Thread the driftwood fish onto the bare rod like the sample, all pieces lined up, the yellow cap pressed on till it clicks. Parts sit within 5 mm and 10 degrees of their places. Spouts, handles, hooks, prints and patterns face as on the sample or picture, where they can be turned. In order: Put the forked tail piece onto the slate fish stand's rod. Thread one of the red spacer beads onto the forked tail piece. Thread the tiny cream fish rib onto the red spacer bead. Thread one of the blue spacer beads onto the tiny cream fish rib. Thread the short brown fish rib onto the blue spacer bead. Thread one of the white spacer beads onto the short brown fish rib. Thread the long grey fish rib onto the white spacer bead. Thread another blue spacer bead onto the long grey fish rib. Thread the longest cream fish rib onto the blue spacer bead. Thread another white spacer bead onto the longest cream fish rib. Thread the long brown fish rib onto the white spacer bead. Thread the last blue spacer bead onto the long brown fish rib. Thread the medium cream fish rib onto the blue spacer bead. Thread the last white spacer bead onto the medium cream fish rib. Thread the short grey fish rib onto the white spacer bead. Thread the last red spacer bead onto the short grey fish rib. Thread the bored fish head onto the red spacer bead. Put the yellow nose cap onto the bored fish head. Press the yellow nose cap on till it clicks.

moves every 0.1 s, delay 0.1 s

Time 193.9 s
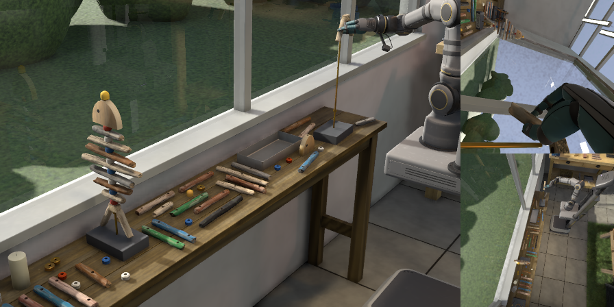C525 R598635792414530540450452429005t514526604i514550605m506538552e673604724

hold
R500500501
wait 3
R500501501
R500501502
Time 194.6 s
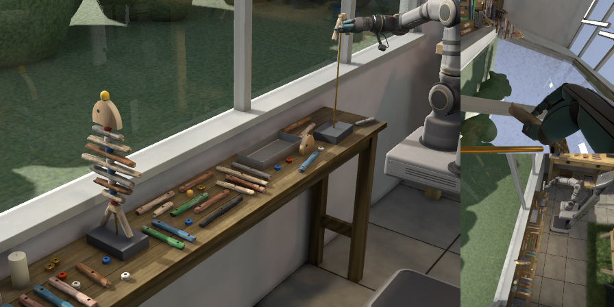C525 R597634792414530541450451428005t514526604i514550605m506538552e673604725

hold
hold
hold
R500504500503497503500
R500507500506495506500
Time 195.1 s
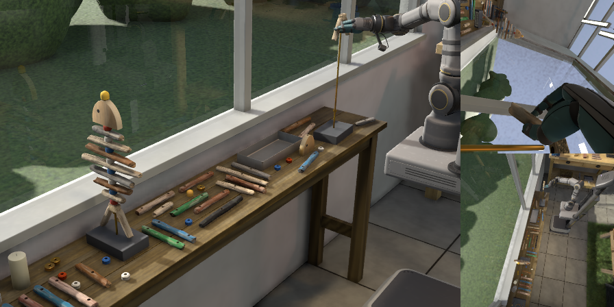C525 R597635793413529540450452428005t514526604i514550605m506538552e673604725

R500508501
R499506501503498503500
R500504500501499501500
R500504500
